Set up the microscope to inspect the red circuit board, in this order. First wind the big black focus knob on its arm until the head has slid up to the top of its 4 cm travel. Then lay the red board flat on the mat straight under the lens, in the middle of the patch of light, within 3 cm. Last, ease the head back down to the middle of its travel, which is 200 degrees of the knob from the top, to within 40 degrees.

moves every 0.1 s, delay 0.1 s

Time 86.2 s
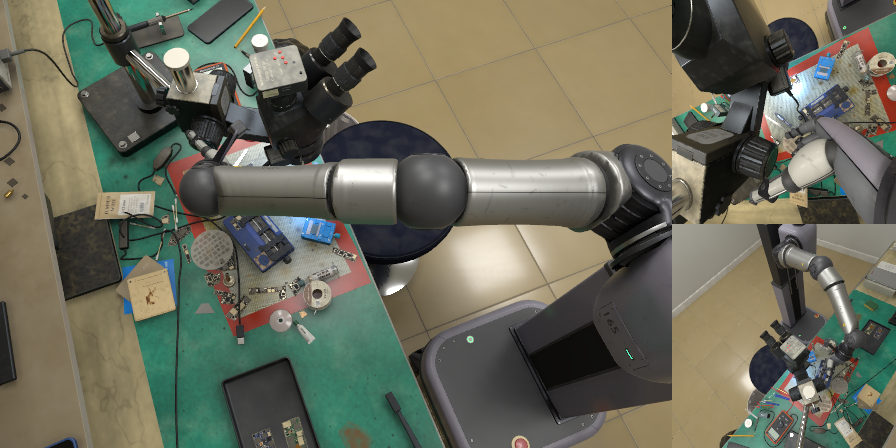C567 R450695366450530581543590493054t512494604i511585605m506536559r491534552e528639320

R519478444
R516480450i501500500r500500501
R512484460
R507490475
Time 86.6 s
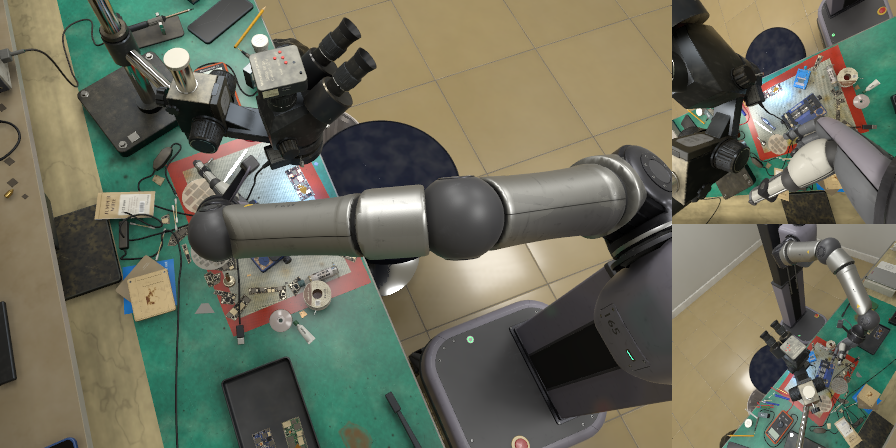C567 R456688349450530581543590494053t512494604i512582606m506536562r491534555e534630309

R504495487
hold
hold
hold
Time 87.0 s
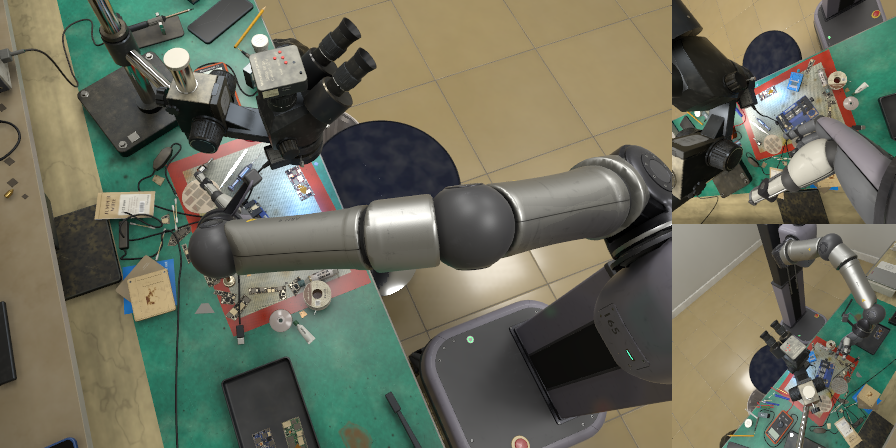C567 R457687344450530581543590493053t512494604i513582606m506536562r491534555e536628306

hold
hold
hold
hold
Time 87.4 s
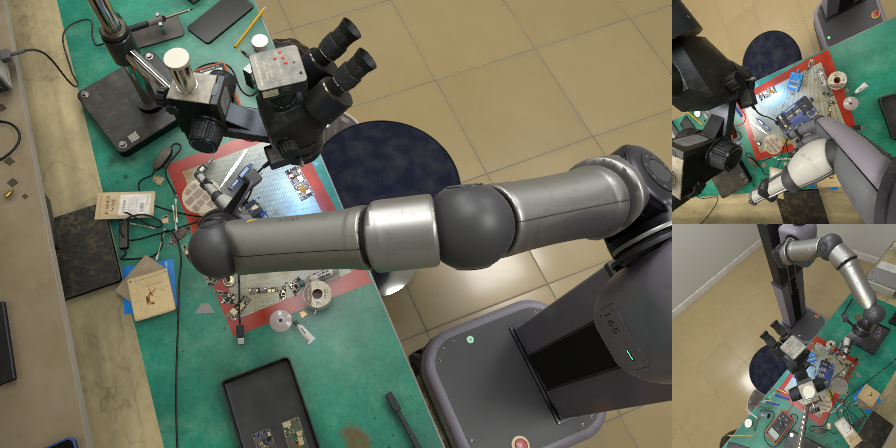C567 R457687344450530581543590493053t512494604i513582606m506536562r491534555e536628306

hold
hold
hold
hold
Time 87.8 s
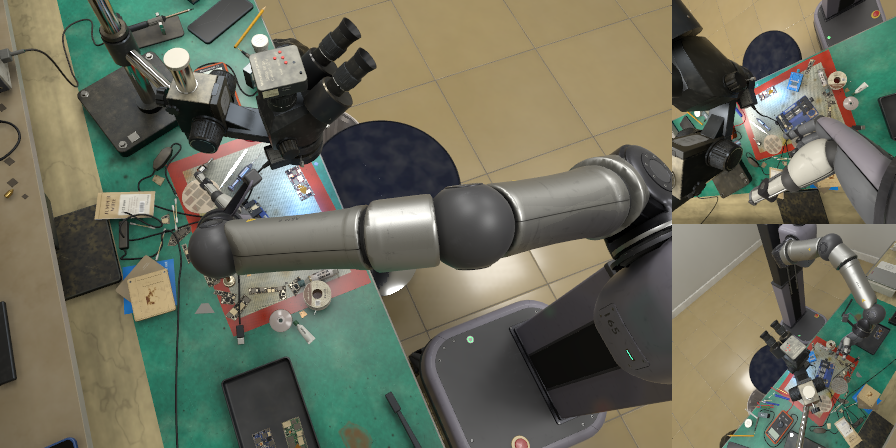C567 R457687344450530581543590493053t512494604i513582606m506536562r491534555e536628306

done
